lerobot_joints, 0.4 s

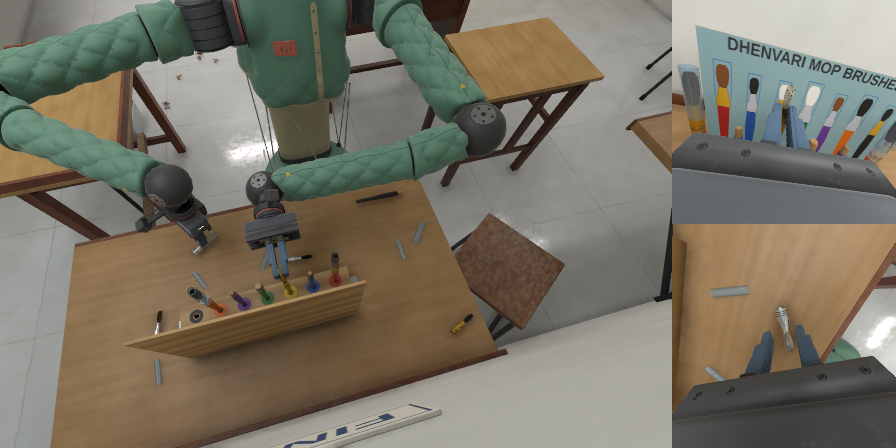R joints 106 72 -110 128 83 -86 -70, 609 -387 56, 8 -11 -99, -81 -59 0, 32. L joints 89 12 -100 108 -5 -97 99, 802 -182 186, 100 0 3, 1 -100 0, 8. Torso joints 533. Base. Camera 1032 -122 807, -44 11 -89, 25 97 0
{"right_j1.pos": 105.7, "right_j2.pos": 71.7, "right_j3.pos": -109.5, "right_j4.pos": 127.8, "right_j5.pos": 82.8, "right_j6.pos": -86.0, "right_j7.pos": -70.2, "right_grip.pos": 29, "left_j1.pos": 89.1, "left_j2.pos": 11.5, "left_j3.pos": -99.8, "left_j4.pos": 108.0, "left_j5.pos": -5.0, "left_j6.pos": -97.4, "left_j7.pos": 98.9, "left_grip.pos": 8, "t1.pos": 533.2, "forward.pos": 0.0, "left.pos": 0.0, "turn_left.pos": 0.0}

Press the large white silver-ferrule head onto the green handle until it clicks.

{"right_j1.pos": 105.5, "right_j2.pos": 71.7, "right_j3.pos": -109.6, "right_j4.pos": 127.8, "right_j5.pos": 82.7, "right_j6.pos": -85.9, "right_j7.pos": -70.3, "right_grip.pos": 29, "left_j1.pos": 89.0, "left_j2.pos": 11.6, "left_j3.pos": -99.8, "left_j4.pos": 108.0, "left_j5.pos": -5.1, "left_j6.pos": -97.3, "left_j7.pos": 99.0, "left_grip.pos": 0, "t1.pos": 533.2, "forward.pos": 0.1, "left.pos": 0.0, "turn_left.pos": 0.0}
